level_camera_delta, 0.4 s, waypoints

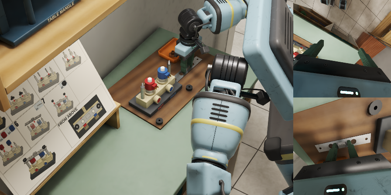R 147 1084 1241, 0 100 0, -63 0 -78, 31. L 169 809 670, 0 100 0, -26 0 -97, 110. Base. Camera 1110, 0 71 70, 100 1 0

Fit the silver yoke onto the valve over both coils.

R500500500500500500486 L500500500 B500500501
